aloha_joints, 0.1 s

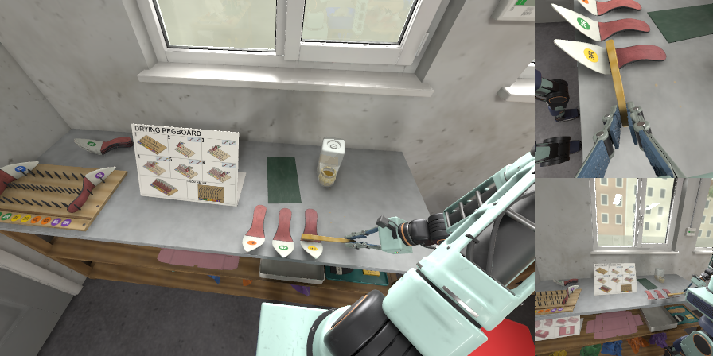R joints 49 51 4 120 51 40 -8, 364 -116 35, 20 57 -79, 97 -1 24, 13. Torso joints 404. Base. Head 6 49. Camera -2 143 757, 66 7 -75, 10 -99 0
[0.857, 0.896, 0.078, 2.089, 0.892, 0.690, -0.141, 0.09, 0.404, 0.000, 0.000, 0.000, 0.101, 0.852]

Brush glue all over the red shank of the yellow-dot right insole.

[0.865, 0.900, 0.051, 2.051, 0.860, 0.722, -0.129, 0.07, 0.404, 0.000, 0.000, 0.000, 0.098, 0.850]
